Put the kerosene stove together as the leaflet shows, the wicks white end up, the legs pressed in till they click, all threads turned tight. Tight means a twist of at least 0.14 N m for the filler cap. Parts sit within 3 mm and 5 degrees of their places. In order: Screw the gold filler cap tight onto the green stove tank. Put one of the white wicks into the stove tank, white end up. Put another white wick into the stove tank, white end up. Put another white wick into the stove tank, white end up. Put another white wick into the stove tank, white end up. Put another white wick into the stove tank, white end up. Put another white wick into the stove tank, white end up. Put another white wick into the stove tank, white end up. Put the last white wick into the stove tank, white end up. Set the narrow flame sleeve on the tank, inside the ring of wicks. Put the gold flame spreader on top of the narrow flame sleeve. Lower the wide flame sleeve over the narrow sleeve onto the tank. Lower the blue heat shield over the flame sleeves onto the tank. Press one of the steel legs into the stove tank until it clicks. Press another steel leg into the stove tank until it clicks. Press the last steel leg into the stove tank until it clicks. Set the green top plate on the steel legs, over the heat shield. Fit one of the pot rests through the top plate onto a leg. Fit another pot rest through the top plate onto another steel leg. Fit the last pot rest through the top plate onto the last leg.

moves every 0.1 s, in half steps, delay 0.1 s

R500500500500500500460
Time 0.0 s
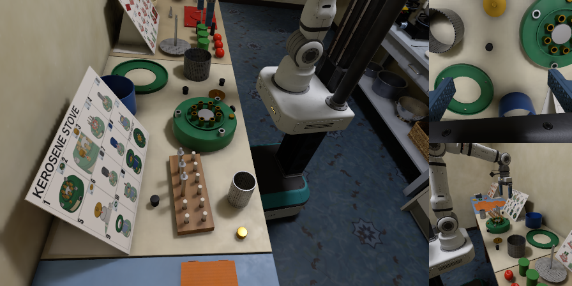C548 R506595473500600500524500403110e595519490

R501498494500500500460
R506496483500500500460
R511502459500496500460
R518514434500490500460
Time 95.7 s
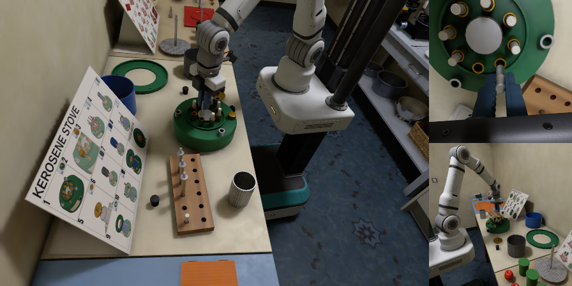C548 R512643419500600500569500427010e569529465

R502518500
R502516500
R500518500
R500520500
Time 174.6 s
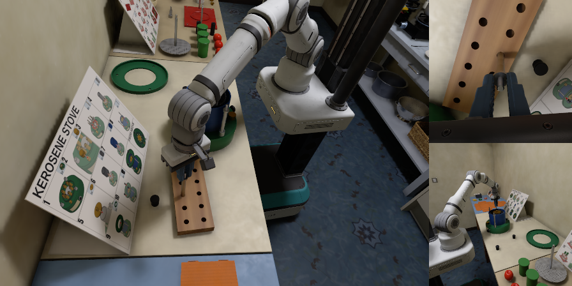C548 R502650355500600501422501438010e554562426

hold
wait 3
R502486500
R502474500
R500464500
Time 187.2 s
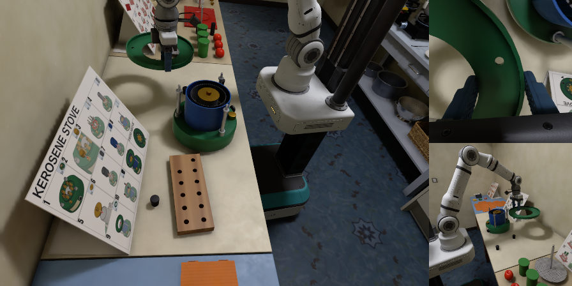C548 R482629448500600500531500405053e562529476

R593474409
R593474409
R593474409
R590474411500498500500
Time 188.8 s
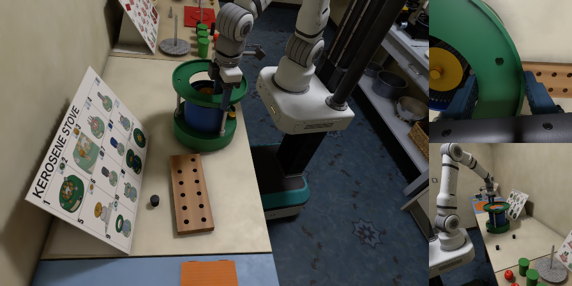C548 R523628408500600499533499405053e579525467

R500514502
R500514502
R500514502504500501500
R500518500
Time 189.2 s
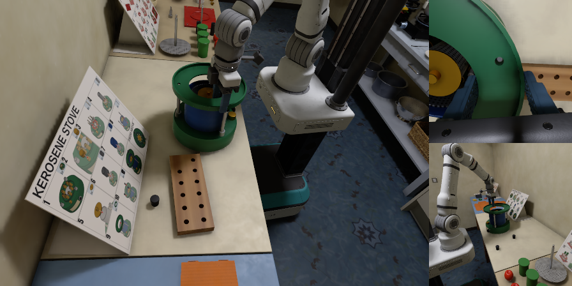C548 R523631409500600499532499405053e578526467

R500522500
R500520500
R502514502
R500508502
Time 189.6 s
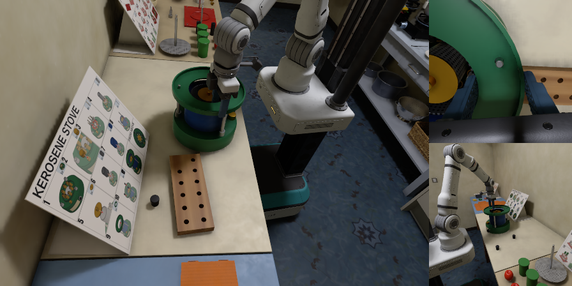C548 R523635409500600500532500405053e577527465

hold
R500500500
hold
R500502500498500500511
hold
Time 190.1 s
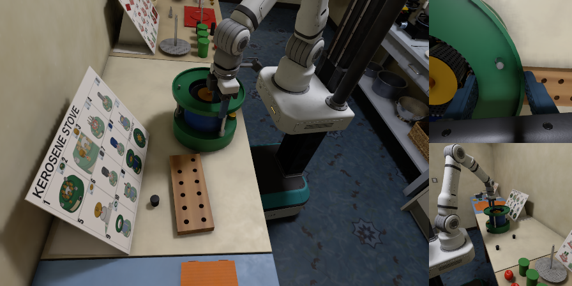C548 R523636409500600500533500405053e576527464

hold
hold
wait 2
R500488500
R500476502
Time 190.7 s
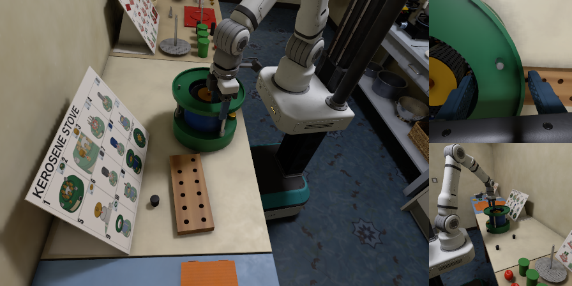C548 R523636409501600499532499405064e576527464

R499468504
R496468509502500500478
R487474532
R475480558500502500500
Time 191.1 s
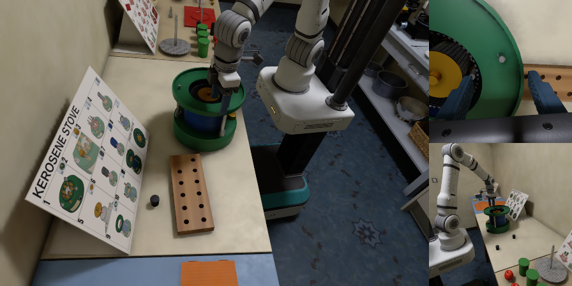C548 R522630410500600500533500405064e579525468

R463486590500504500500
R456490609502506500500
R450494618502508500500
R450494622502508500500
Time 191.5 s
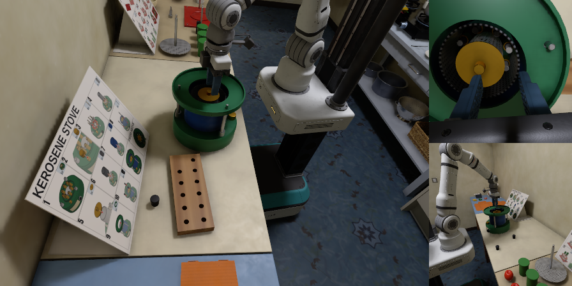C548 R514627429500600500529500404042e580523477

R449496624502508500500
R449496624502508500500
R449498624502508500500
R450504622502508500500
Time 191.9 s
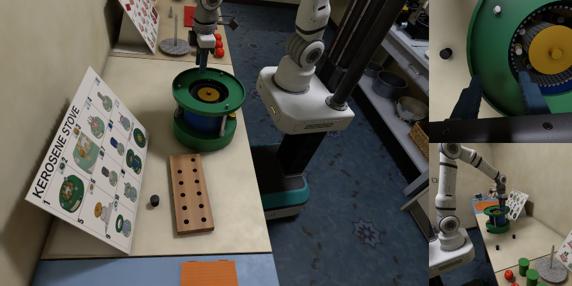C548 R504626454501600500524500403042e579522484

R453524615502508500500
R456550603502506500500
R467584577502504500500
R481608549
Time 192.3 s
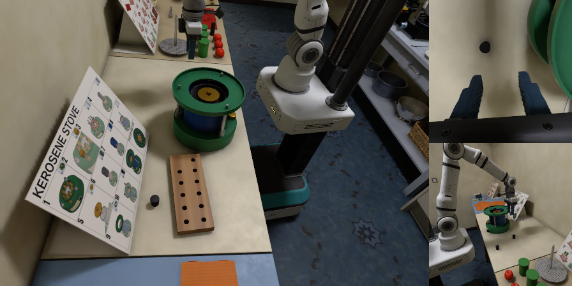C548 R495631475501600500519500402042e573524487

R493616523
R498610508
R500592502500500502500
R500572500
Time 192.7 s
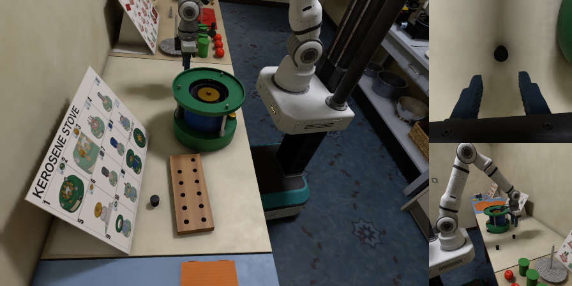C548 R493654481501600500518500402042e558530488

R500548500
R502530500
R502512500
hold
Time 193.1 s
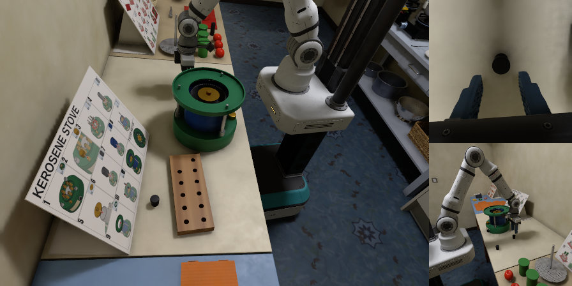C548 R493666481500600500518500402042e550534487

hold
R502510498
R502524498
R504538501
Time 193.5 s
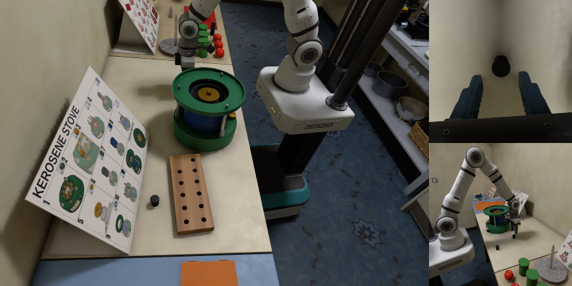C548 R493668481500600500518500402042e548535487

R504544501
R502538500
R500524500
R500510500
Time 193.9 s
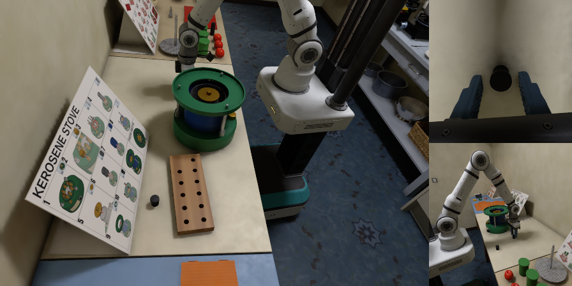C548 R493675481500600500518500402042e543539486

hold
hold
R500500500500500500460
R500500500500500500460
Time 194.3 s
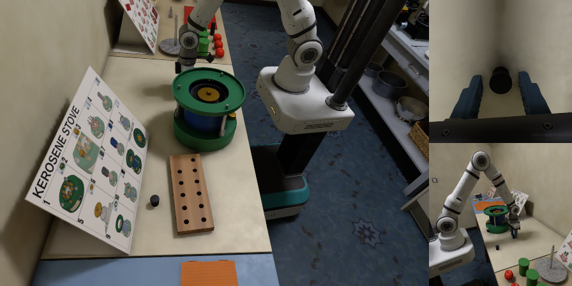C548 R493676481500600500518500402040e543539486

R500500500500500500460
hold
hold
hold
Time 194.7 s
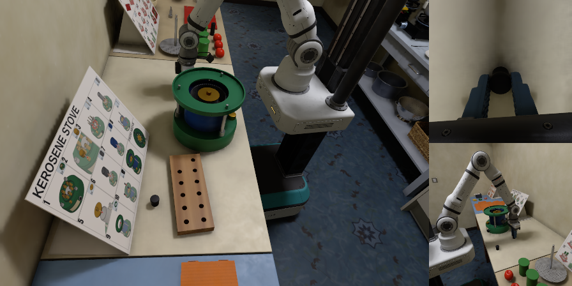C548 R493676481500600500518500402024e543539486

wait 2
R500488500
R500470500
R500442500
R500416500
R498392498
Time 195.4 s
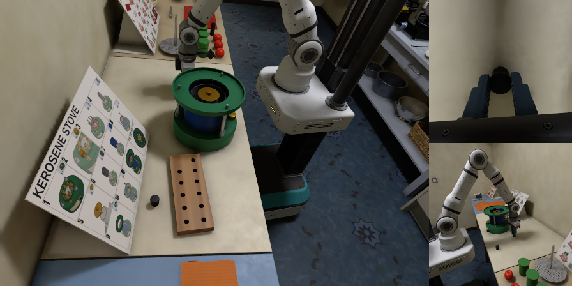C548 R493668481500600500518500402024e551534487

R499376494
R499372477
R497376458
R494390431500504498500
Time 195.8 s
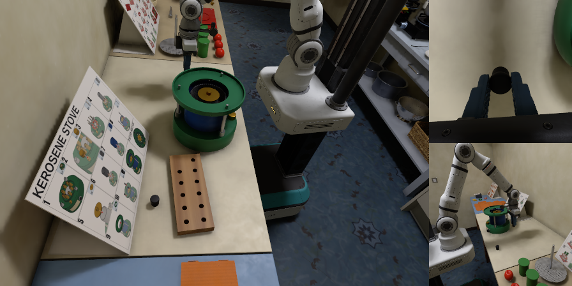C548 R493646480500600500518500402024e564527487

R494404411500508498500
R494422394500508500500
R494434384498508500500
R493442380498508500500
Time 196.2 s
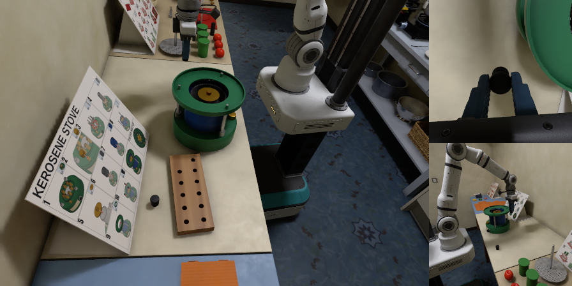C548 R492623460500600501514501401024e572524482

R493450380498508500500
R493470390498506500500
R496494405498504500500
R496524432
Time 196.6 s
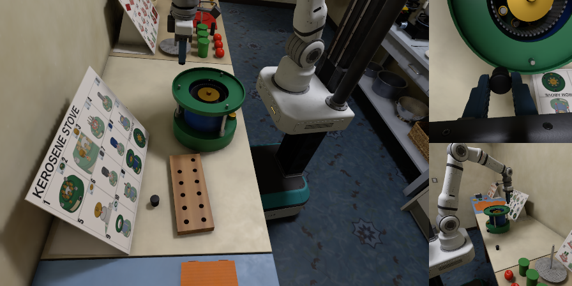C548 R491615439500600500509500400024e570526476

R498542459
R500540482
R499528496
R500514500
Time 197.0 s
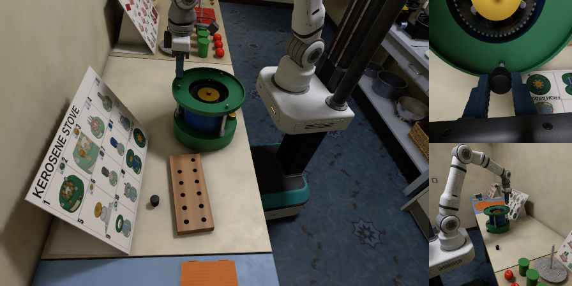C548 R491621428501600500508500400024e566529471

hold
hold
hold
R500508500
R500516500
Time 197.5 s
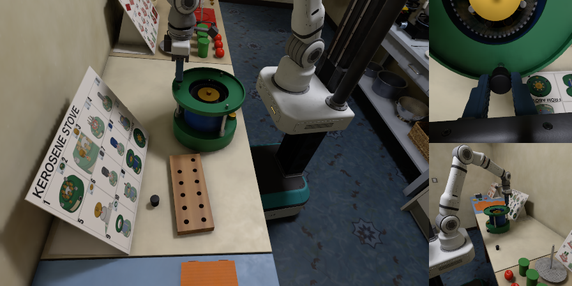C548 R491623428501600500508500400024e565529471

R502518498
R502516500
R500518500
R500518500
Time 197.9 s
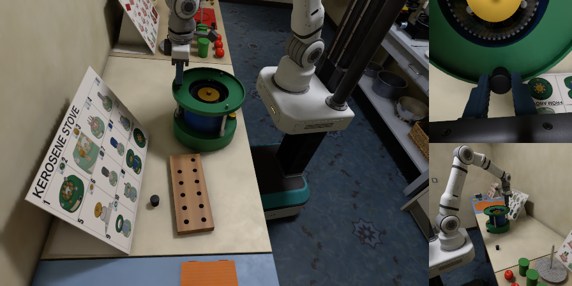C548 R491626428500600500508500400024e564530470

R500518500
R500516500
R500512500
hold
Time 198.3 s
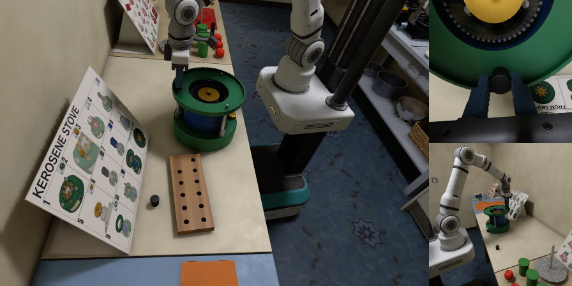C548 R491630428501600500508500400024e563530469

hold
R500504500500500500511
hold
hold
hold
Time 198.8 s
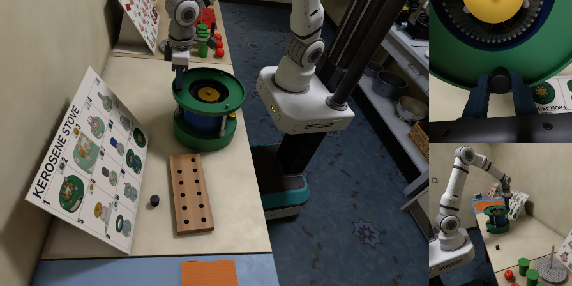C548 R491631428500600500508500400034e562531469

hold
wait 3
R500486500
R500474500500500500507
R500466498
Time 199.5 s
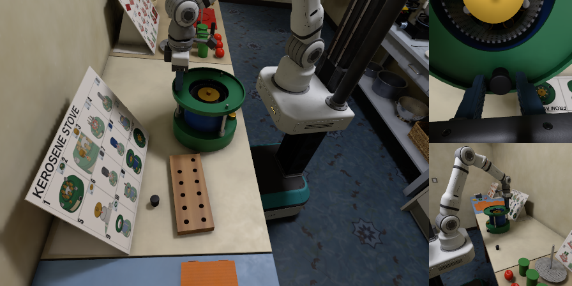C548 R491630428500600500508500400035e563530469

R500464492
R496468469
R492476439
R489498406
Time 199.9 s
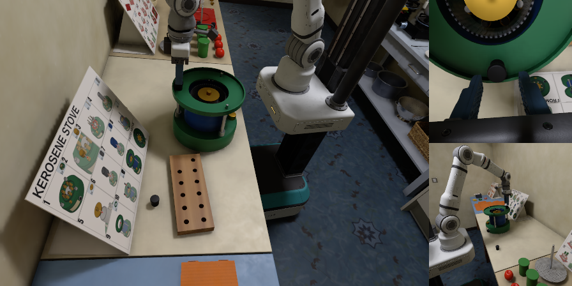C548 R491623426500600500508500400042e564530469

R488520385
R486536374
R486542372
R486544372
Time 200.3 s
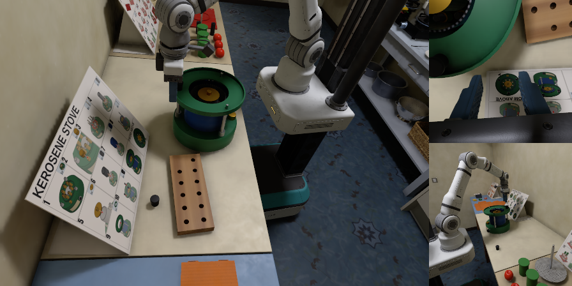C548 R488627400501600501508500400042e555540453

R485544370
R485544370
R486548372
R486560381
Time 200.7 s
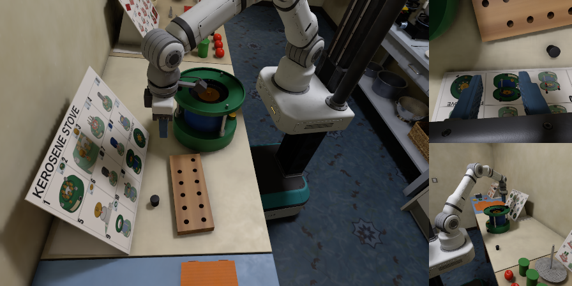C548 R485634377501600501508501400042e549553439

R486574391
R489590416
R494596441
R496588469
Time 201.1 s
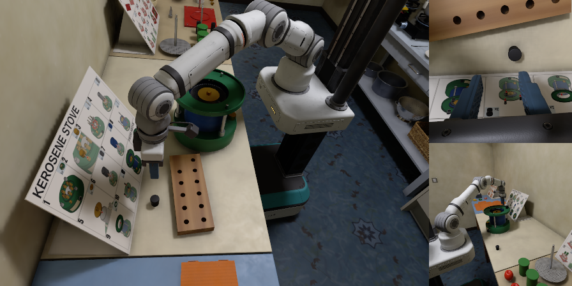C548 R483649355501600501508501400042e543577424

R497572485
R497550495
R500530500
R500514500500502500500
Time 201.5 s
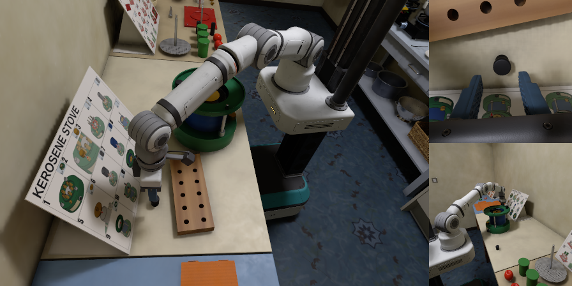C548 R482665350501600500508500400042e541588419

hold
hold
hold
hold
hold
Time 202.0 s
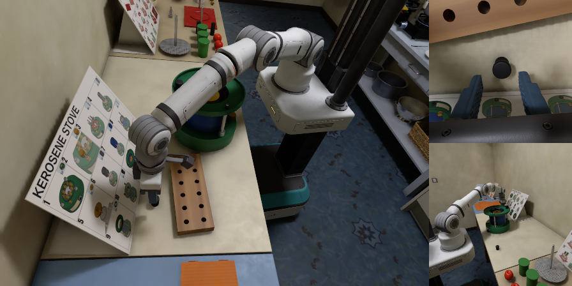C548 R482666350501600500508500400042e541589419

R500508500
R500520500
R502536498
R502542498
R502536498500498502500
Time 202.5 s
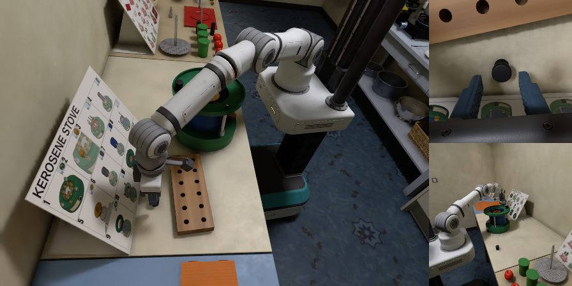C548 R482671350501600501508500400042e540592418

R500522500
R500510500
hold
hold
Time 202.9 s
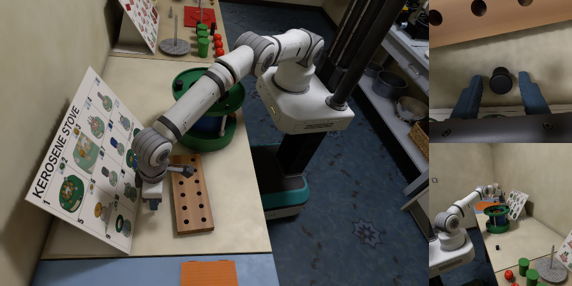C548 R482676350500600500508500400042e540593418

R500498500498500500460
R500500500500500500460
R500500502500500500460
R502500500500500500461
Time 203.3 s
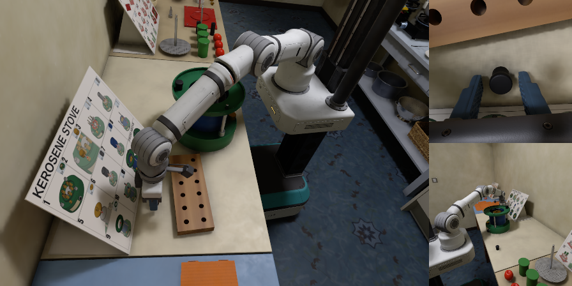C548 R482676350500600500508500400035e540593418

hold
hold
hold
hold
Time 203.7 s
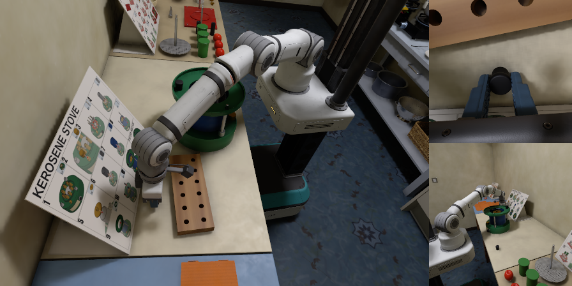C548 R482676350500600500508500400024e540592418

R500486500
R500468500
R503440505
R508414512500502500500
R521394527500510500500
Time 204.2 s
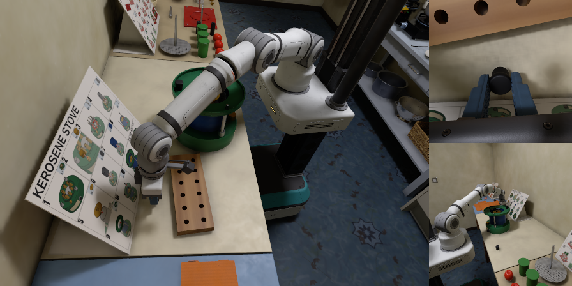C548 R483668350500600500508500400024e542585420

R536386544500520498500
R551396566500534498500
R562412583500548500500
R572426593500554500500
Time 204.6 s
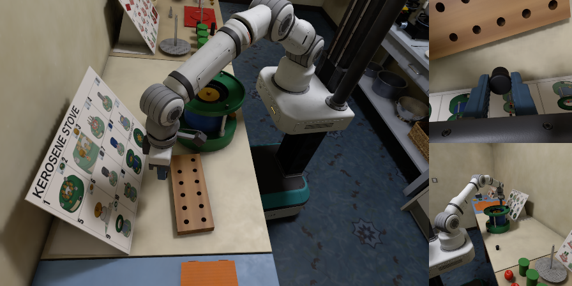C548 R491646361500600499490499400024e551559431

R575432598500556498500
R575436598502556498500
R575438598502556498500
R577438598500556498500
